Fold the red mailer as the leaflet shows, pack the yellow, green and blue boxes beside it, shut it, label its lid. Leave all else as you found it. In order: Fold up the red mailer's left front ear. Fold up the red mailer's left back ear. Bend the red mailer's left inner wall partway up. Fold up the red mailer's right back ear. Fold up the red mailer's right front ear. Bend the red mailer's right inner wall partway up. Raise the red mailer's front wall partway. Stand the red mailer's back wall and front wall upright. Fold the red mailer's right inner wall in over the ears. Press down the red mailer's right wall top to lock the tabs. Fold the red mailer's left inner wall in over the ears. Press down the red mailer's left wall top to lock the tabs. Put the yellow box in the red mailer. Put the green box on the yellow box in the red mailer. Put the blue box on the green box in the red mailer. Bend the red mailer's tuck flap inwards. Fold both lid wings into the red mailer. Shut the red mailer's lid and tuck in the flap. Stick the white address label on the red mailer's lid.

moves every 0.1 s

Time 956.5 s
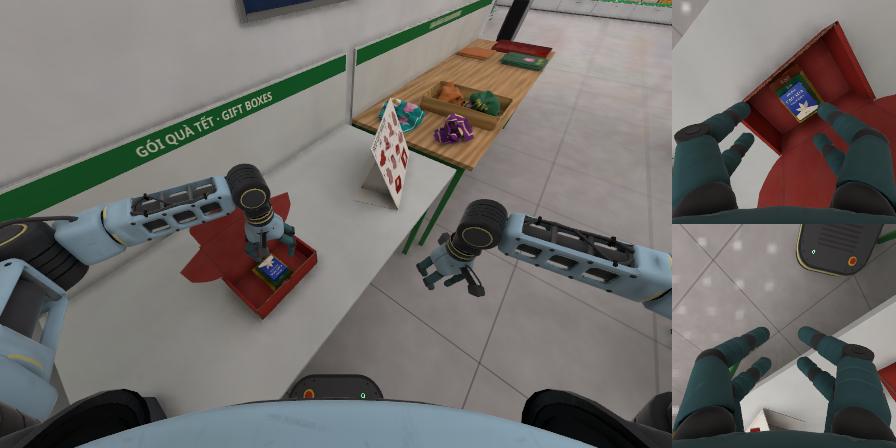C551 R564631312500600500402500480022t519480630i519519630m481520630r481481630e622562263 L459626329500600500402500480066t519541631i519459631m481459631r481541631e396565285 E500552

hold
Rt500496502 L500500498 B500499502
B502496509
Rt500499500m500501500 B504491519
Rr500499500 B506486529
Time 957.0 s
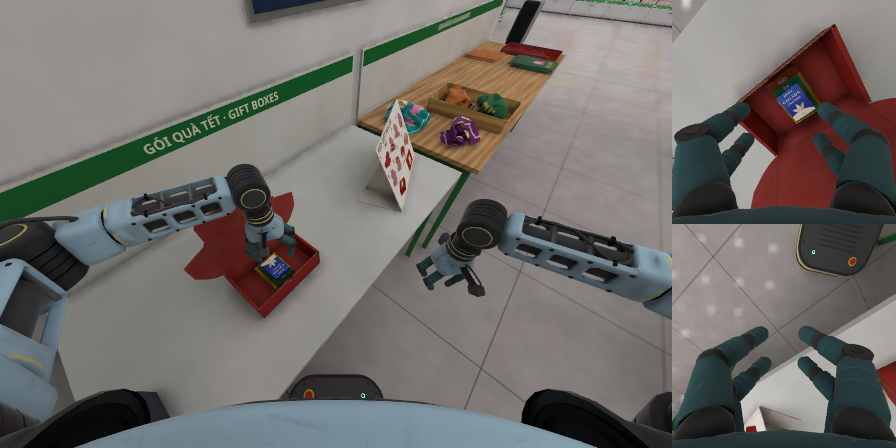C551 R564630312500600500402500480029t519477631i519522631m481523631r481478631e622562262 L459626329500600500402500480066t519541631i519459631m481459631r481541631e397565287 E500552

B507482537
B509478546
B511474554
B513470562
B514468568
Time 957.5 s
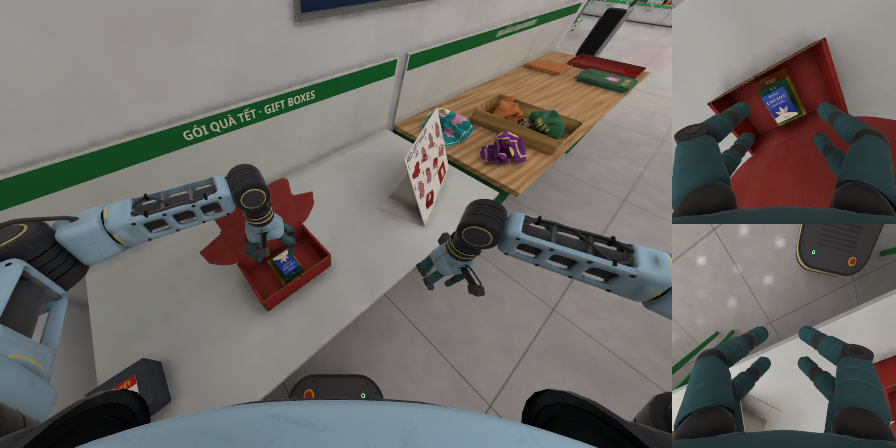C551 R564631312500600500402500480029t519477631i519522631m481523631r481477631e621562260 L459626329500600500402500479066t519541631i519459631m481459631r481541631e396565288 E500552

B516466573
B517464576
B517462579
B517462581
B518462581
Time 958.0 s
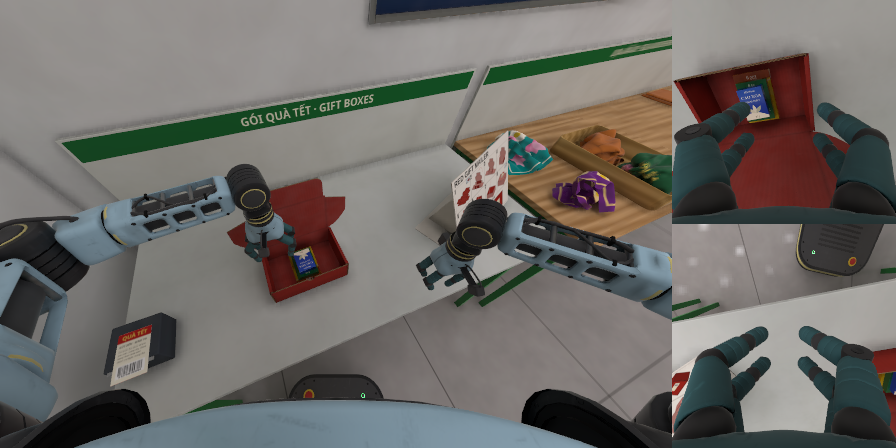C551 R563631312500600500402500480029t519477631i519522631m481523631r481477631e620562259 L459626329500600500402500479066t519541631i519459631m481459631r481541631e396565288 E500552

B518462580
B517463578
B516465575
B515467570
B514469565
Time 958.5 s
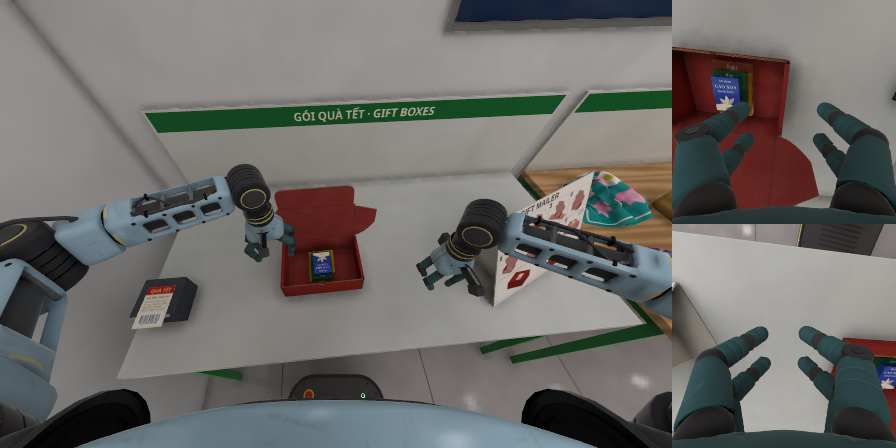C551 R563631312500600500402500480029t519477631i519522631m481523631r481477631e620562259 L459626329500600500402500479066t519541631i519459631m481459631r481541631e395565287 E500552

B512472558
B510476551
B508480542
B507484533
B505488524
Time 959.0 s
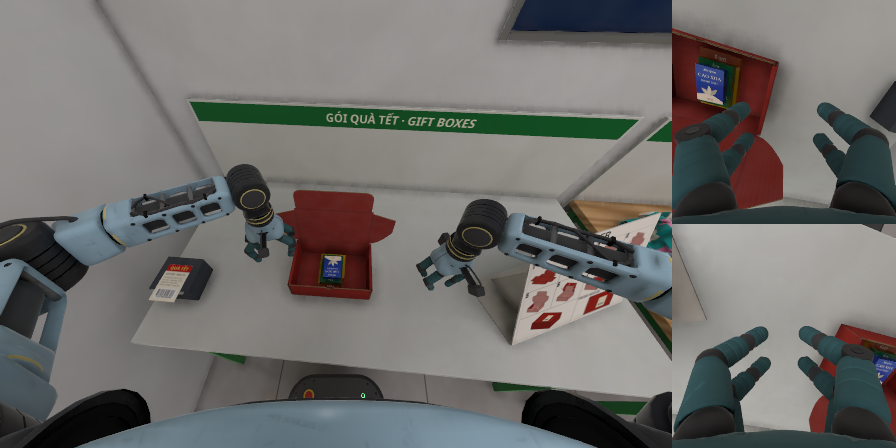C551 R563631311500600500402500480029t519477631i519522631m481523631r481477631e621562263 L459626328500600500402500479066t519541631i519459631m481459631r481541631e395565285 E500552

B503493515
hold
hold
R494491505504491502500 L508486500500513500500t500498500i500503500m500503500r500497500 B500500500
R490484513507481504500 L519472502500527500500t500496500i500505500m500505500r500495500
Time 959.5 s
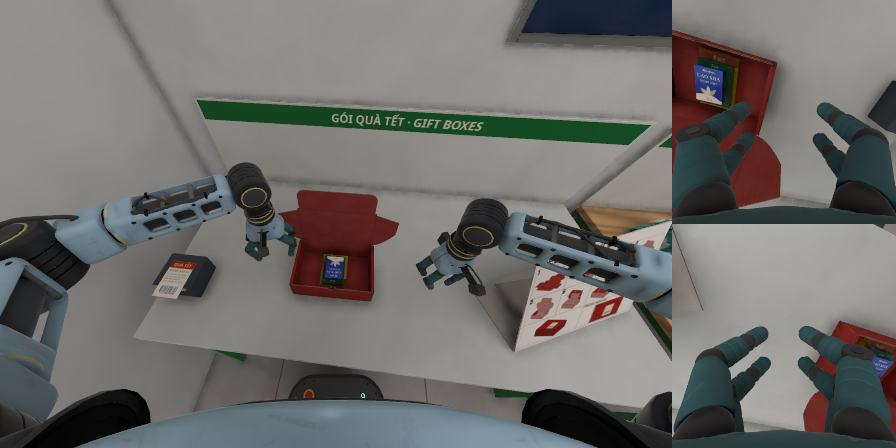C551 R563630312499600501403499478029t519477631i519522631m481523631r481477631e622562263 L460625329500600500402500482065t519540631i519459631m481459631r481541631e396565286 E500552

R487478521510473506500 L530459504500540500500t500496500i500505500m500505500r500495500
R486476524511469508500 L536453504500547500500t500495500i500505500m500505500r500495500
R485475526512468508500 L538449504500550500500t500495500i500505500m500505500r500495500
R485476527513467508500 L538448504500552500500t500495500i500505500m500505500r500495500
R485478531513466508500 L539449507500552500500t500495500i500505500m500505500r500495500
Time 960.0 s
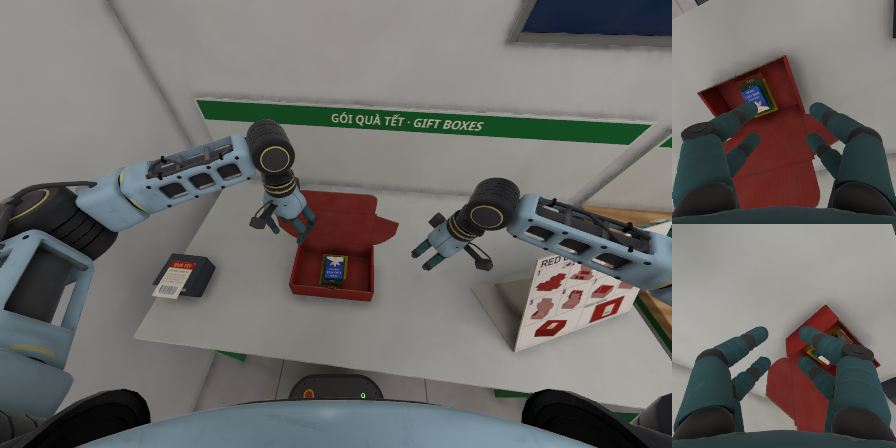C551 R556620323484598514424497435029t519477631i519523631m481523631r481477631e621560264 L475604331500600500415500552050t519533631i519467631m481467631r481533631e406558295 E500552

R485481533513466509500 L540453511500552500500t500495500i500505500m500505500r500495500e541476522
R486485536513466509500 L541462522500552500500t500494500i500505500m500505500r500495500e545477520
R487488536513467509500 L542472532500552500500t500494500i500505500m500505500r500495500e551479518
R489491535513469508500 L540484540501551500500t500494500i500505500m500505500r500495500
R490492533512471507500 L537493544501549499500t500494500i500505500m500505500r500495500
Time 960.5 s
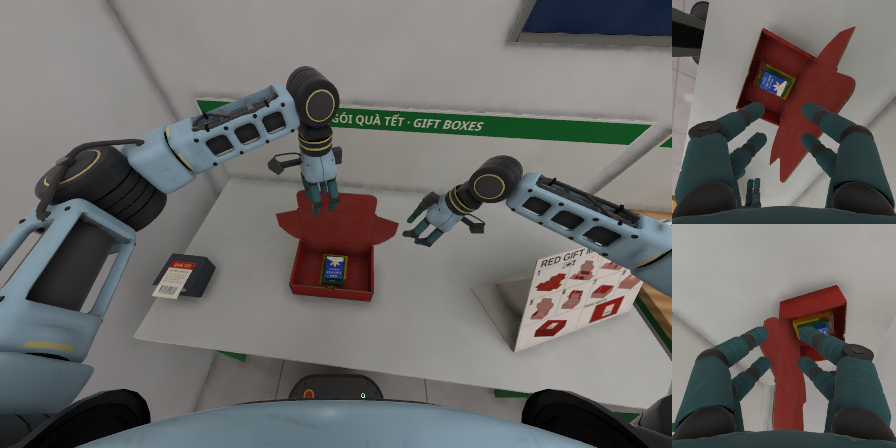C551 R550614339464592518463504407029t519477631i519523631m481523631r481477631e619561268 L492591343499600499473501596034t519524632i519474631m481474631r481526631e426550303 E500552

R491494528511475506500 L530499539501542499500t500494500i500505500m500505500r500495500
R492495523509480505500 L521501531502532499500t500494500i500505500m500505500r500495500
R494496513506487503500 L512501518502520500500t500494500i500505500m500505500r500495500
L504501508t500494500i500505500m500505500r500495500
Lt500494500i500505500m500505500r500495500
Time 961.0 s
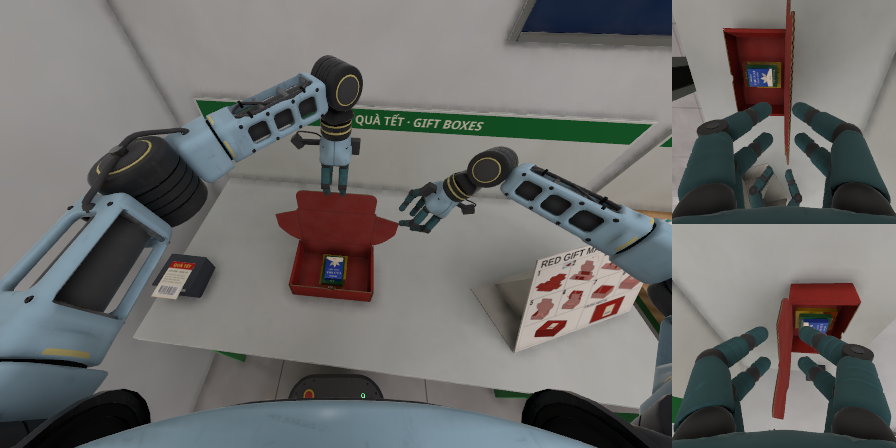C551 R548613346455588517484511402029t519477631i519523631m481523631r481477631e616563273 L500591353500600500510501600018t519515632i519481631m481481631r481519631e441547304 E500552

Lt500494500i500505500m500505500r500495500
Lt500494500i500505500m500505500r500495500
Lt500494499i500505500m500505500r500495500
Lt500494499i500505500m500505500r500495500
Lt500496500i500505500m500505500r500495500
